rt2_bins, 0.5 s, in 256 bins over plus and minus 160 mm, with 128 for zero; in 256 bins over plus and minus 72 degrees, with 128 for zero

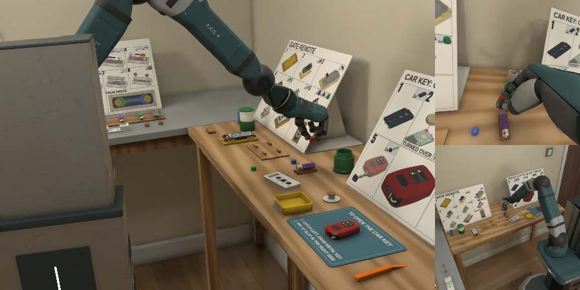R 190 -613 92, 42 -20 -88, -37 -93 3, 3, tips 17 31 125, 16 56 126, 7 44 67. Base. Camera -1026 -207 514, 94 -12 -32, -15 -99 -7

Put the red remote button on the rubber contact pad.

0 218 153 128 128 128 147 255 128 128 128 128 128 128 128 128 128 128 128 128
